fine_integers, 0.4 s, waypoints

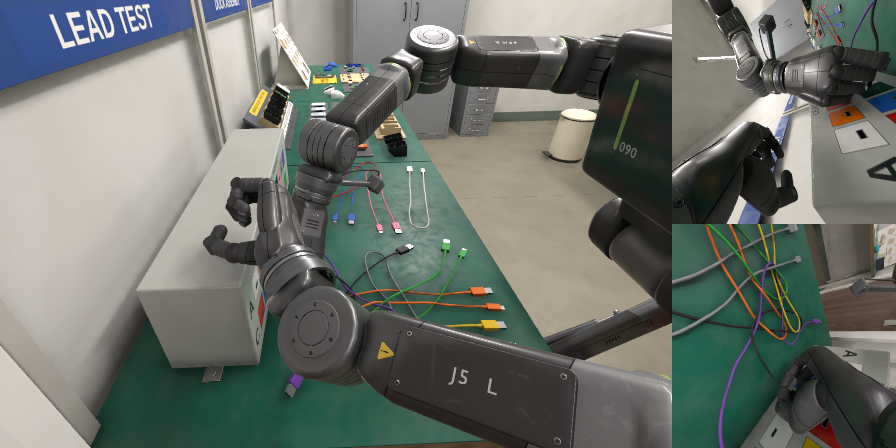R 642 13 30, 50 -23 -83, -8 95 -31, 0, tips 18 42 108, 19 53 109, 7 46 61, -10 44 54, -23 43 49. L 702 103 202, 90 -42 -6, 39 87 -32, 9, tips 18 -30 107, 18 -64 108, 6 -44 74, -10 -41 66, -21 -39 59. Base. Camera 569 463 431, -2 -83 -56, -100 4 -2
64167,1345,3049,-2196,25994,-3917,0,1782,4193,10779,1890,5296,10873,651,4564,6082,-993,4397,5394,-2260,4290,4887,70167,10253,20210,944,16577,-5839,948,1769,-2955,10653,1762,-6435,10773,597,-4370,7399,-962,-4051,6569,-2147,-3888,5916,0,0,0

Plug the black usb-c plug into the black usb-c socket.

63883,1489,2931,-3150,26359,-3694,57,1992,5779,9618,2292,3556,9706,651,4566,6113,-1010,4390,5499,-2181,4201,5027,70193,10272,20184,944,16577,-5842,926,1771,-3018,10611,1753,-6346,10716,567,-4400,7425,-965,-4065,6523,-2126,-3881,5911,-14,1,0
